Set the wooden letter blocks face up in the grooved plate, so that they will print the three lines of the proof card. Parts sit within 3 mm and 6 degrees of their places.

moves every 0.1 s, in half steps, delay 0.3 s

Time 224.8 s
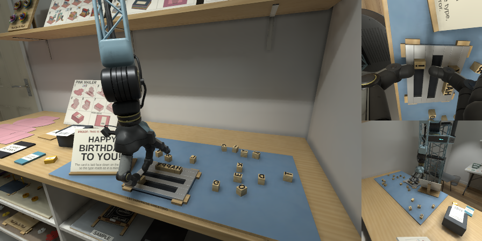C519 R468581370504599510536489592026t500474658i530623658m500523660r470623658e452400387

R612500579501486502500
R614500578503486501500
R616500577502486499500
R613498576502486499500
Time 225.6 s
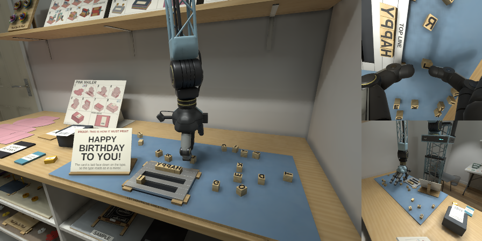C519 R510579399502599512518488598026t500474658i530624657m500523660r470624657e500396380

R597498569502488499500
R591498563503488501500
R570500545503492501500
R545500530503496501500
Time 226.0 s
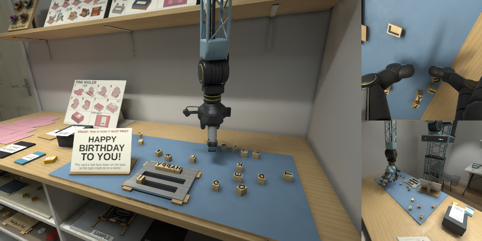C519 R531579413502599512509487599026t500474658i530624657m500523660r470624657e524400370

R516500516503498501500
hold
hold
hold
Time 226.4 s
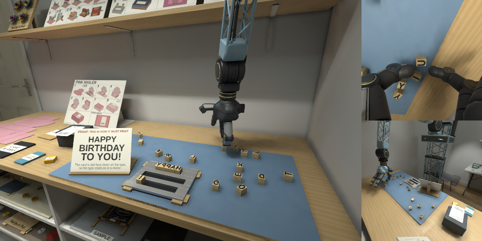C519 R542579420500599513505487599026t500474658i530624657m500523660r470624657e537406363

hold
R499504498
R499518498500498500500
R500534500
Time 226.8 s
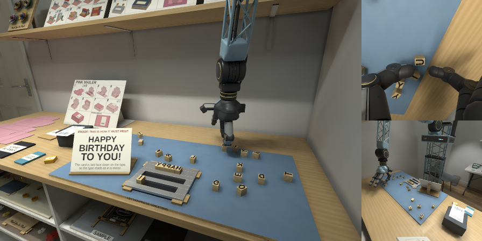C519 R542579420500599514505486599026t500474658i530624657m500523660r470624657e537405363

R500536500500498500500
R500528500t500502500m500498500
R500512500t500505500m500495500
Rm500495500
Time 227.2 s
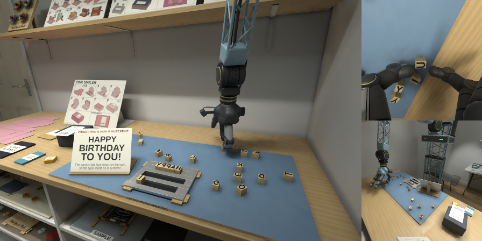C519 R542585420500599514504486599026t500474658i530624657m500523660r470624657e537410364

Rt500504500m500495499
Rt500503500m500496499
Rt500499500m500499499
Rt500499499i500497503m500497499r500496503
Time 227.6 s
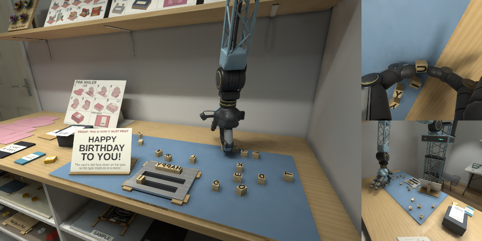C519 R542586420500599514503486599017t500478658i530624657m500519660r470624657e537412364

Ri500494505r500494505
Rt500501499i500493506r500493506
Rr500494505
Ri500495504r500495504
R500496500r500496503
